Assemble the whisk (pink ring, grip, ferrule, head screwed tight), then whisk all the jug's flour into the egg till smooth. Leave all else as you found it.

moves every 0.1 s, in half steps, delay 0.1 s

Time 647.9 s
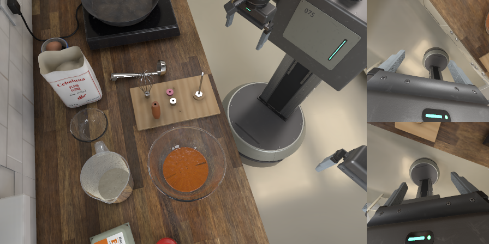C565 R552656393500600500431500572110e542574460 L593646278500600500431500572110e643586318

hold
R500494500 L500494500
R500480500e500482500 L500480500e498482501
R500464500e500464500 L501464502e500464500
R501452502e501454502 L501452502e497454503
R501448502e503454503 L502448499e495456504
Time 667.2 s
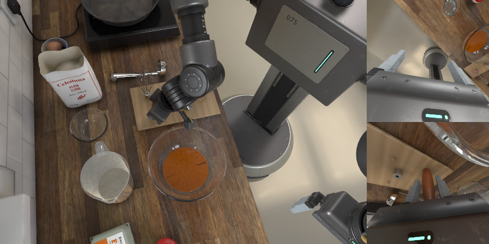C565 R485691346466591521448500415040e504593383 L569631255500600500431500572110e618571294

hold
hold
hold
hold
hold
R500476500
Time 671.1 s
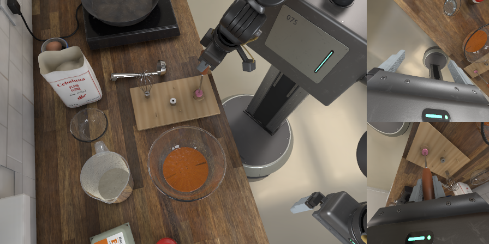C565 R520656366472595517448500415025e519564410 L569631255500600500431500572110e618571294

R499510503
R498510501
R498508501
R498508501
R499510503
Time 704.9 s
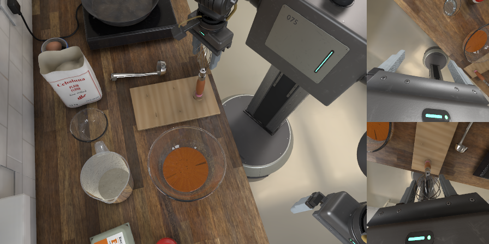C565 R521649366500600500434500575056e508565429 L569631255500600500431500572110e619571294

R501500502500502500490
R501500502500502500490
hold
R500500500
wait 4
R500500500500546500500
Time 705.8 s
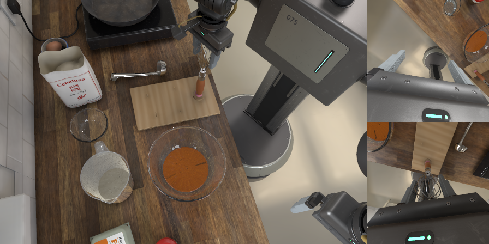C565 R521649366500600500434500576053e508565430 L569631255500600500431500572110e619571294

R500500500500592500500
R500500500500610500500e493506498
R500500500500612500500
R500500500500614500500
R500500500498612501500e491506499
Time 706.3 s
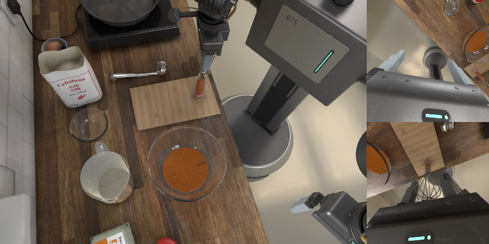C565 R521649366500600500503500600053e506567429 L569631255500600500431500572110e618571294

R500500500498614501500
R500500500498614501500
R499500498498614501500e491506499
R499500498498614501500
R500500500498612501500
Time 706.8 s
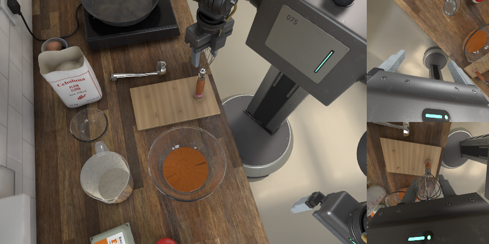C565 R521649366500600500583500556053e504569428 L569631255500600500431500572110e619571294

R500500500500614500500e495506498
R500500500500612500500
R500500500501614502500
R500500500501612502500
R500500500501612502500e497504497
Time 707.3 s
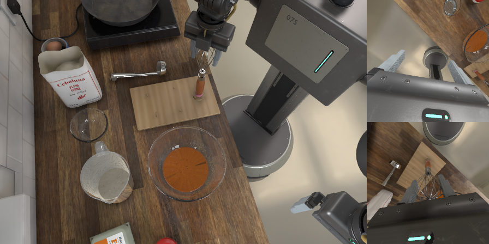C565 R521649366500600500585500448052e502571427 L569631255500600500431500572110e618571294

R500500500500614500500
R500500500500614500500
R500500500500612500500e495504498
R500500500500612500500
R500500500500612500500
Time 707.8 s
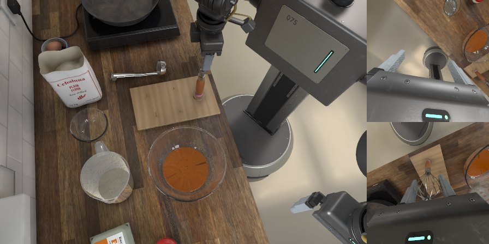C565 R521649366500600500498500400052e500572426 L569631255500600500431500572110e618571294

R500500500500612500500e493506498
R500500500500612500500e500498500
R500500500500614500500e509490507
R500500500498614501500
R500500500499614503500e500500500
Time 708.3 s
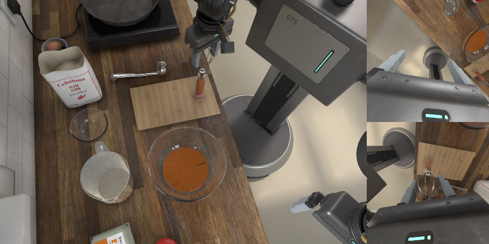C565 R521650366501600501413501451052e499572426 L569631255500600500431500572110e619571294

R497500499501614502500
R497500499501596502514
R498500501499518503500e503498501
R498500501499434503500
R501500502500390500500e510490505
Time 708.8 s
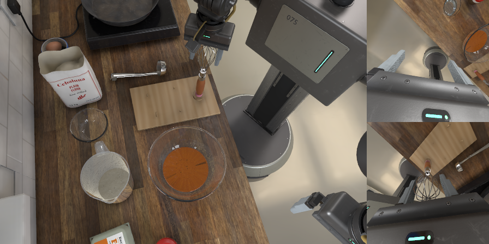C565 R521650366501600500403500525066e498573426 L569631255500600500431500572110e619571294

R502500499500382500500
R500500500500382500500
R500500500500382500500e510492505
R500500500500382500500
R501500502500382500500
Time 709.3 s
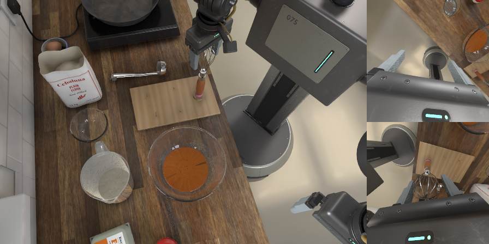C565 R521650366500600500431501428066e501571427 L569631255500600500431500572110e618571294

R502500499500382500500e508492505
R500500500498382501500
R500498500500382500500
R500498500500382500500e510490503
R500500500500382500500
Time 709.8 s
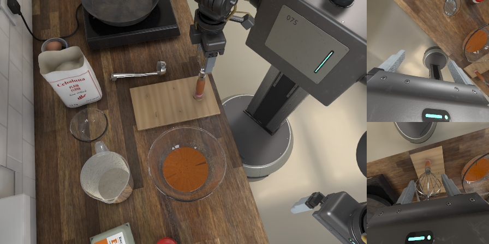C565 R521650366500600500532500405066e503570427 L569631255500600500431500572110e618571294

R501500502500380500500
R500500500500382500500e510492505
R500500500500384500500
R500500500500384500500
R500500500500382500500e508494505
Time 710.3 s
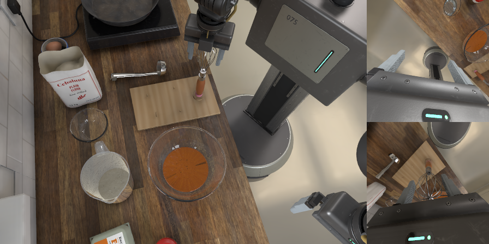C565 R521650366500600500599500485066e505567428 L569631255500600500431500572110e619571294

R500500500500382500500
R500500500499380498500e511492507
R500500500499382498500
R500498500500382500500
R500498500500382500500e493504498
